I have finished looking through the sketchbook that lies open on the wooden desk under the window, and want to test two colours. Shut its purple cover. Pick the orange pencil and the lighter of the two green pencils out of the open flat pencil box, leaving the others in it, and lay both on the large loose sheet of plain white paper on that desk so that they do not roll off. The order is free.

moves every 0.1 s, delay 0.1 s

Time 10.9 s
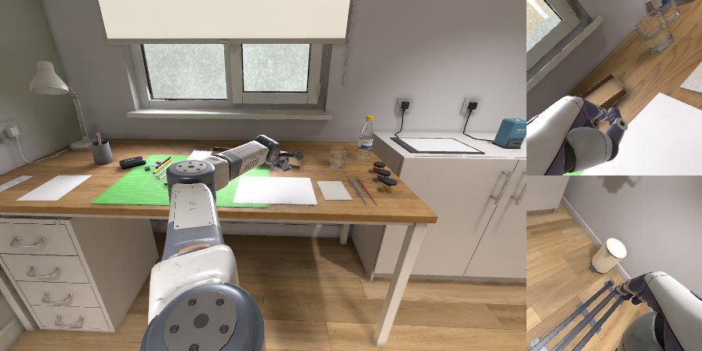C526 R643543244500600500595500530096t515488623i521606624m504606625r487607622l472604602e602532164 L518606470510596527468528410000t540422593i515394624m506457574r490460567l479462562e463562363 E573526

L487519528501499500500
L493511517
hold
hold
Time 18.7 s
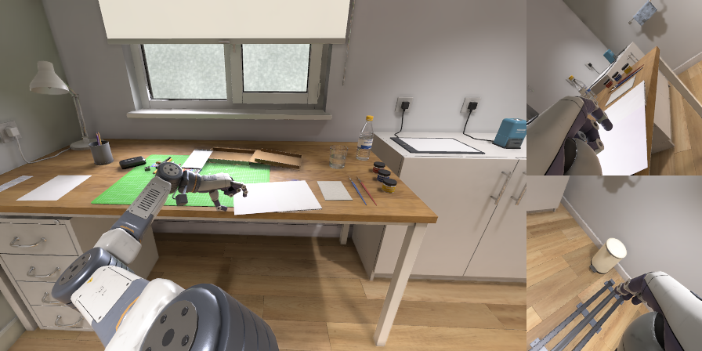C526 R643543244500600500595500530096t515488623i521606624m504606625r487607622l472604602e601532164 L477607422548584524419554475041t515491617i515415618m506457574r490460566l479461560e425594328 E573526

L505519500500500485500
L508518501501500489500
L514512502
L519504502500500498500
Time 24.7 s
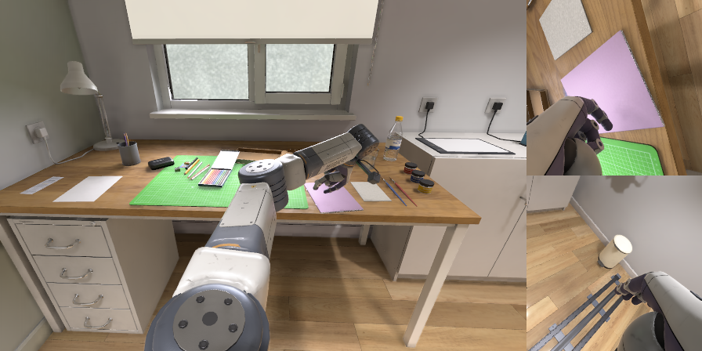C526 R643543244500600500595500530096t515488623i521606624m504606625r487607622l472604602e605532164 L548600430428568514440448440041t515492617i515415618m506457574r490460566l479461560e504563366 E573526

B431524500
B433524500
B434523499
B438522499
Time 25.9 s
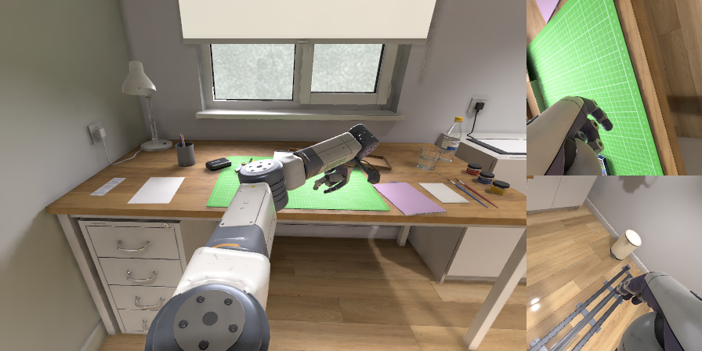C526 R643543244500600500595500530096t515488623i521606624m504606625r487607622l472604602e603532164 L548600430428568514440448440041t515492617i515415618m506457574r490460566l479461560e502563366 E573526

hold
hold
hold
hold
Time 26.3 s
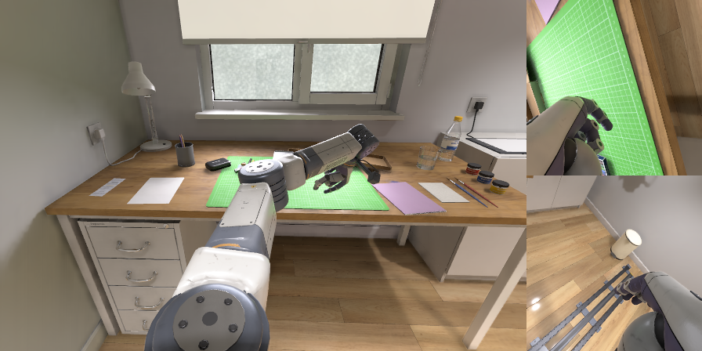C526 R643543244500600500595500530096t515488623i521606624m504606625r487607622l472604602e601532164 L548601430428568514440448440041t515492617i515415618m506457574r490460566l479461560e500563366 E573526

hold
hold
L496499510504494496500t500503504i500495507
L491497520508489492500t500507507i500493508
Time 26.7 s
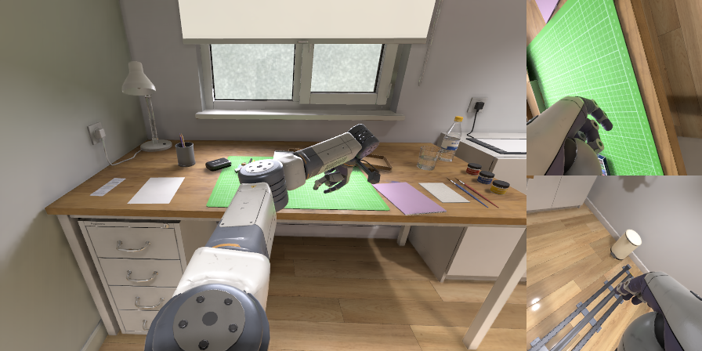C526 R643543244500600500595500530096t515488623i521606624m504606625r487607622l472604602e601532164 L548601430428568514440448440041t515492618i515414618m506457574r490460566l479461560e500563366 E573526

L487496527510485489500t501505506i500495505
L487497526510486489500t500502503
L487497526511485489500t502501501
L487497525511485489500
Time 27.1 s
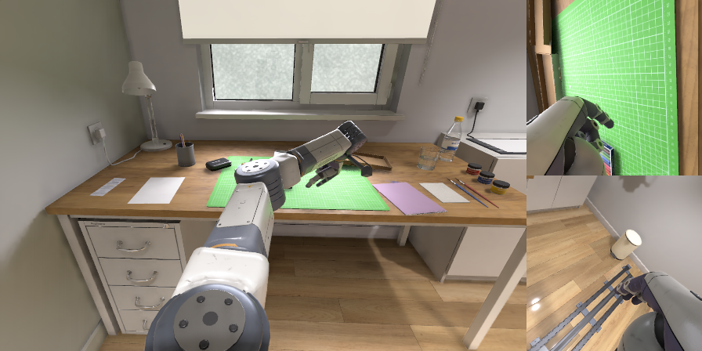C526 R643543244500600500595500530096t515488623i521606624m504606625r487607622l472604602e602532164 L544600440435576510447465423050t515497625i515408625m506457574r490460566l479461560e499562366 E573526

L486496525511485489500t499501500
L485497525511485489500
L485497524511486489500
L485497523511485489500
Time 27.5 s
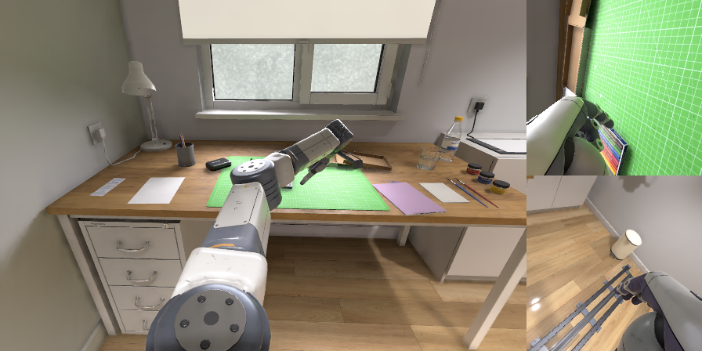C526 R643543244500600500595500530096t515488623i521606624m504606625r487607622l472604602e602532164 L538599450445583509460484410051t515498625i515408625m506457574r490460566l479461560e497563366 E573526

L484497521511486489500
L484497521511485489500
L483498521511485489500
R500500501 L484499520510485489500
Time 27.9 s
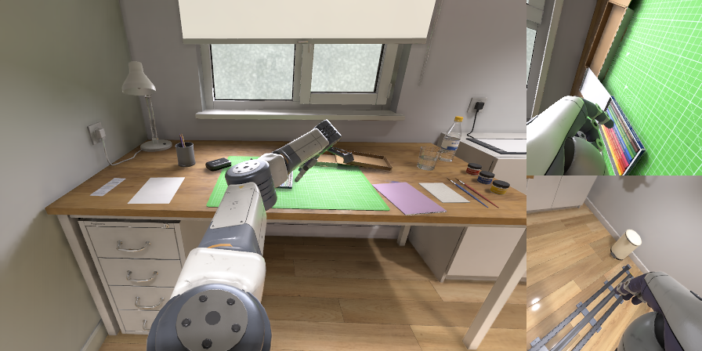C526 R643543244500600500595500530096t515488623i521606624m504606625r487607622l472604602e602532164 L533598458456589512478502402051t515498625i515408625m506457574r490460566l479461560e494563367 E573526

L483500520510486489500
L482501520511486490500
L479504522511485490500
L478507523510486490500
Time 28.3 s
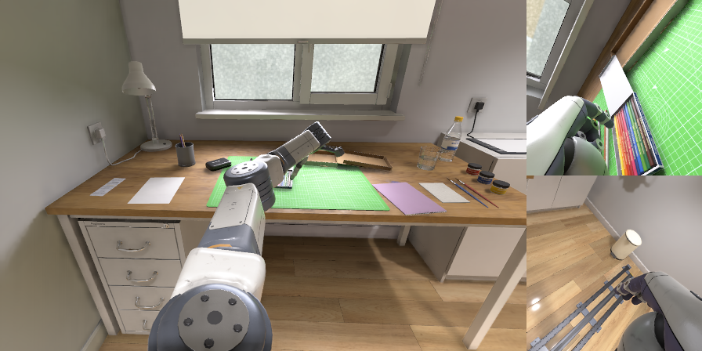C526 R643543244500600500595500530096t515488623i521606624m504606625r487607622l472604602e602532164 L526598466466593517499518402051t515498625i515408625m506457574r490460566l479461560e493564367 E573526

L479513522507490493500
L482517519504495496500
L489513512
hold
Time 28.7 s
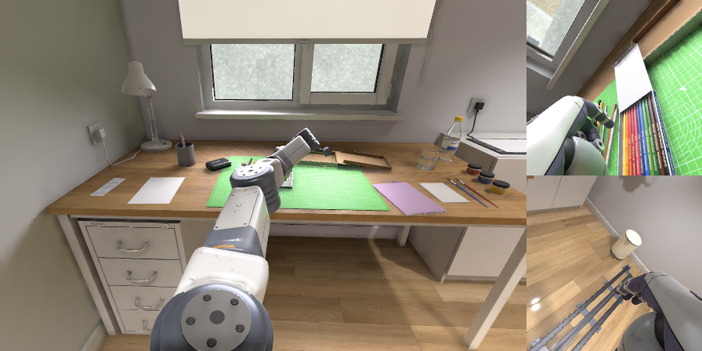C526 R643543244500600500595500530096t515488623i521606624m504606625r487607622l472604602e602532164 L519603474472594521512525404051t515498625i515408625m506457574r490460566l479461560e496565366 E573526

L500500501
hold
hold
L503505500
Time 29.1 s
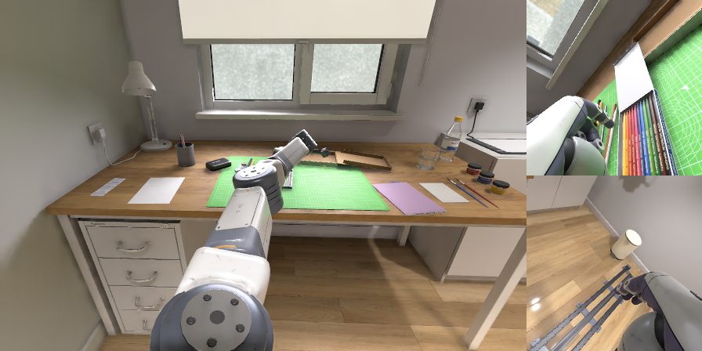C526 R643543244500600500595500530096t515488623i521606624m504606625r487607622l472604602e602532164 L518603475472594521512525404051t515498625i515408625m506457574r490460566l479461560e498565366 E573526

L505509499
L506510499
L503509500
L501507500
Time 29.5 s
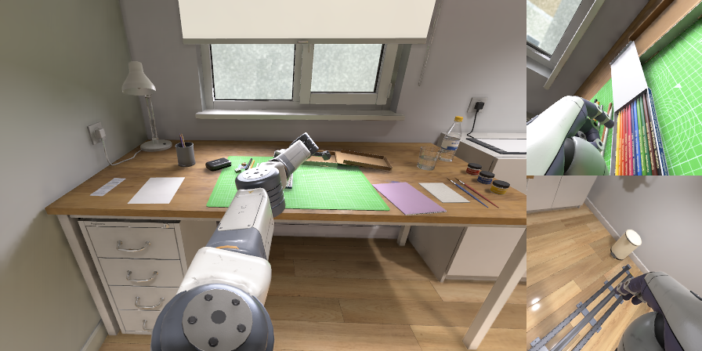C526 R643543244500600500595500530096t515488623i521606624m504606625r487607622l472604602e601532164 L520606475472594521512525404051t515498625i515408625m506457574r490460566l479461560e499566366 E573526

L500506500
L500503498
L499502495
L498502491
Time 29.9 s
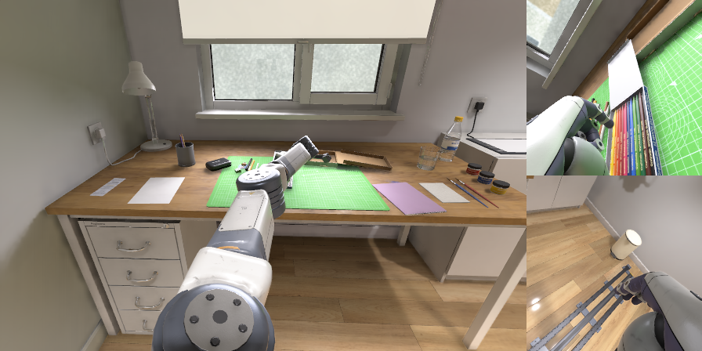C526 R643543244500600500595500530096t515488623i521606624m504606625r487607622l472604602e601532164 L520608474472594521512525404050t515497625i515408625m506457574r490460566l479461560e499567366 E573526

L498502488t500503499
L498501486
L498501486t500504499
L498501488
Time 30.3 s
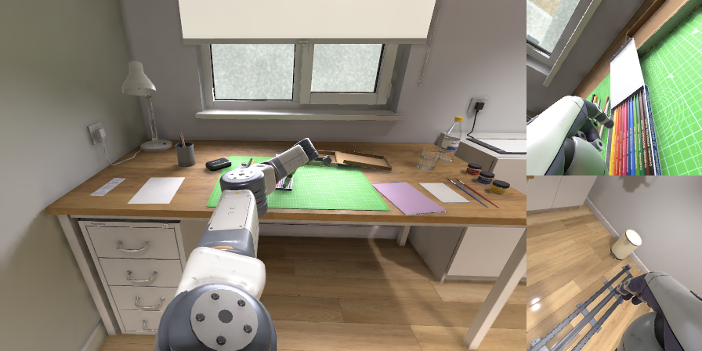C526 R643543244500600500595500530096t515488623i521606624m504606625r487607622l472604602e602532164 L519609470472594521512525404050t515497624i515408625m506457574r490460566l479461560e490568366 E573526

L499501491t500504500
R500500500
hold
Lt501504500
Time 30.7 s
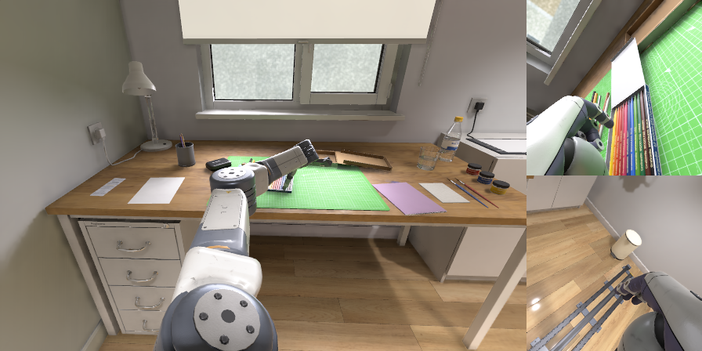C526 R643543244500600500595500530096t515488623i521606624m504606625r487607622l472604602e602532164 L519609467472594521512525404050t514498624i515408625m506457574r490460566l479461560e484567366 E573526

hold
Lt501505500
hold
Lt501505499
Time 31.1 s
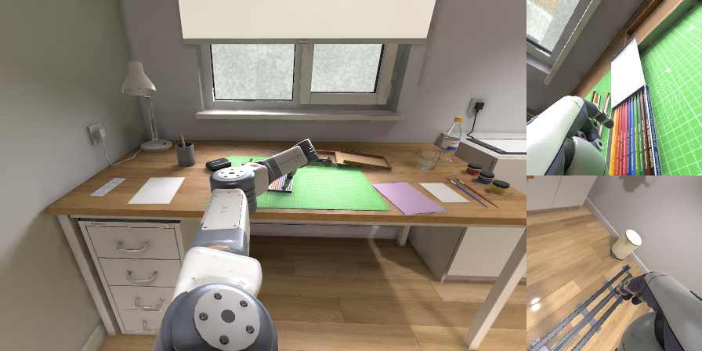C526 R643543244500600500595500530096t515488623i521606624m504606625r487607622l472604602e602532164 L519609467472594521512525404050t515498625i515408625m506457574r490460566l479461560e484567366 E573526

Lt501505499
hold
Lt501505499
L500501501
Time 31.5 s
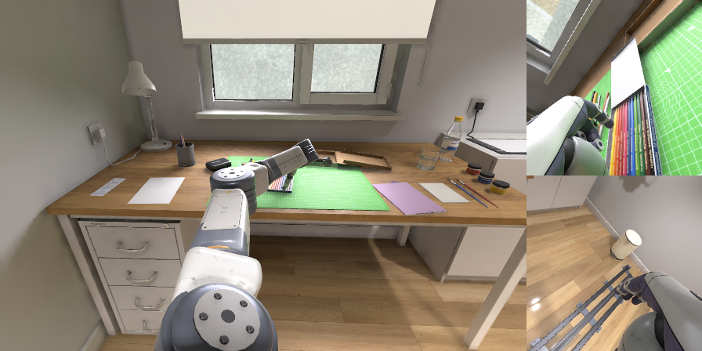C526 R643543244500600500595500530096t515488623i521606624m504606625r487607622l472604602e602532164 L519609467472594521512525404051t515498624i515408625m506457574r490460566l479461560e484567366 E573526

L500501502
L501500503
L501500504e504497500
L501501505
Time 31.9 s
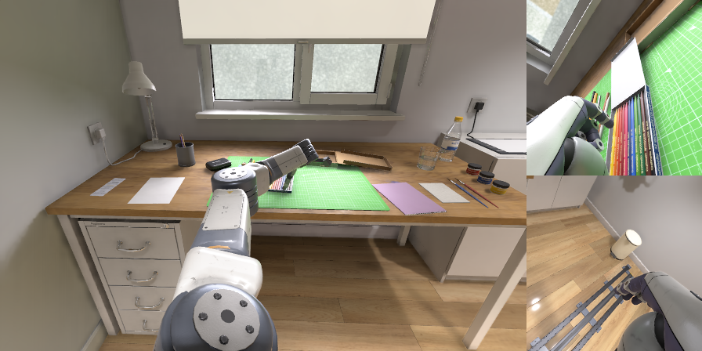C526 R643543244500600500595500530096t515488623i521606624m504606625r487607622l472604602e602532164 L519609468472594521512525404054t515502624i515408625m506457574r490460566l479461560e486567366 E573526

L501500505t502501500
L501497504t502499501
L500492505t502498501
L499489506t501497501
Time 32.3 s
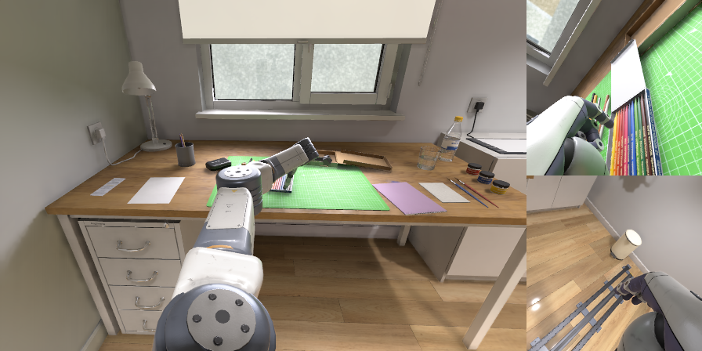C526 R643543244500600500595500530096t515488623i521606624m504606625r487607622l472604602e601532164 L519608469472594521512525404056t516503624i515408625m506457574r490460566l479461560e488566367 E573526

L498488506t499497500
L496488506
L493490506t499498500
L491492507
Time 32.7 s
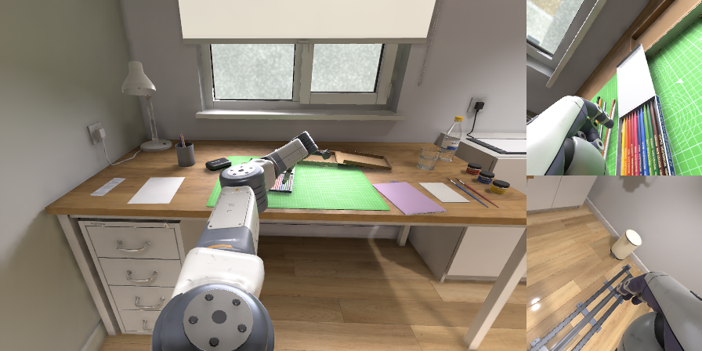C526 R643543244500600500595500530096t515488623i521606624m504606625r487607622l472604602e601532164 L518603471472594521512525404052t516499624i515408625m506457574r490460566l479461560e490565367 E573526

L489495507
L489498507
L489501507
L490505507
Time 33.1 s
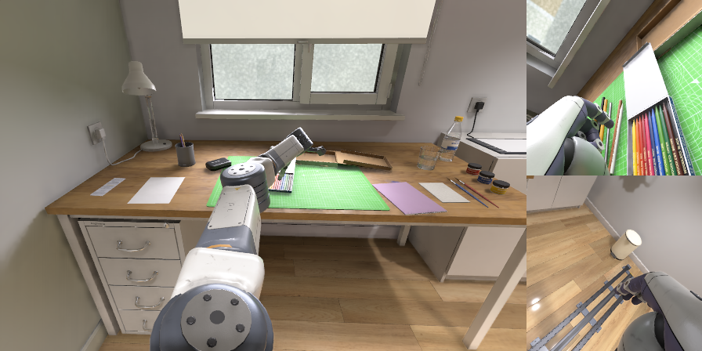C526 R643543244500600500595500530096t515488623i521606624m504606625r487607622l472604602e601532164 L514602474472594521512525404051t515499624i515408625m506457574r490460566l479461560e491565367 E573526

L491508506
L494510505
L496511504
L498508500
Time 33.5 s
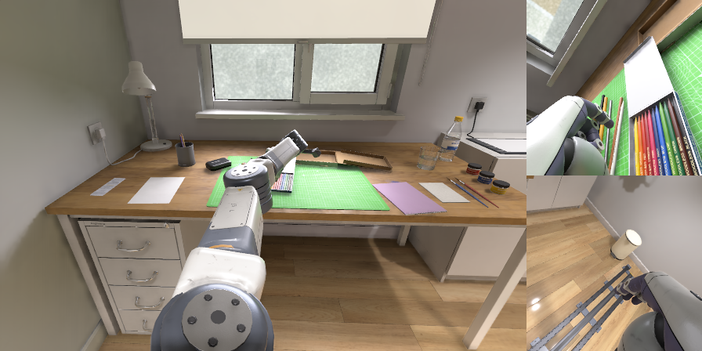C526 R643543244500600500595500530096t515488623i521606624m504606625r487607622l472604602e602532164 L511605476472594521512525404051t515499624i515408625m506457574r490460566l479461560e492565367 E573526

L499502495
L498493491
L498486489
L498487492
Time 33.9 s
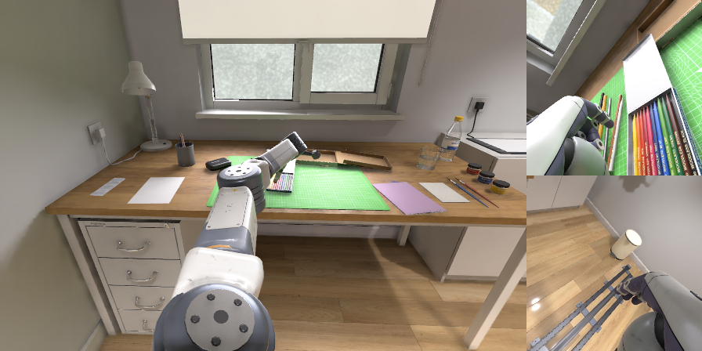C526 R643543244500600500595500530096t515488623i521606624m504606625r487607622l472604602e602532164 L510605474472594521512525404051t515499624i515408625m506457574r490460566l479461560e489566367 E573526

hold
hold
hold
hold
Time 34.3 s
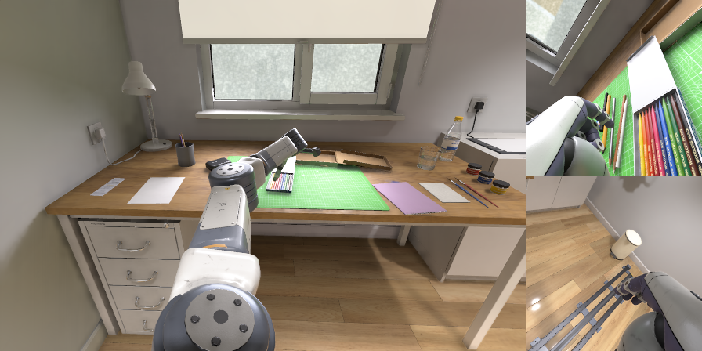C526 R643543244500600500595500530096t515488623i521606624m504606625r487607622l472604602e601532164 L510602473472594521512525404051t515499624i515408625m506457574r490460566l479461560e485565367 E573526

L509502494500501500500
L517505489500502500500
L522507486500503500500
L521508487
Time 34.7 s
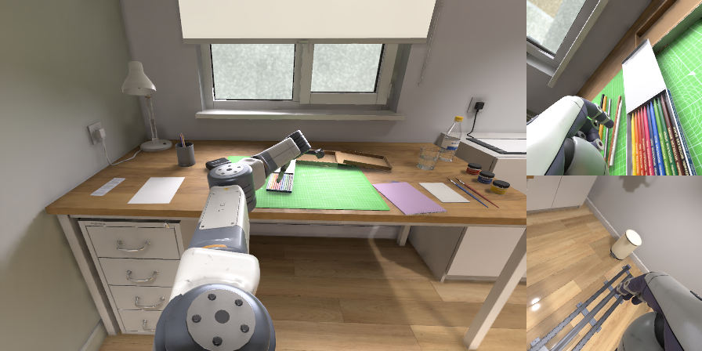C526 R643543244500600500595500530096t515488623i521606624m504606625r487607622l472604602e601532164 L514603470472594522510525404051t515499624i515408625m506457574r490460566l479461560e484565367 E573526

L516510490
L509512494500501500500
L503510498
L500507500
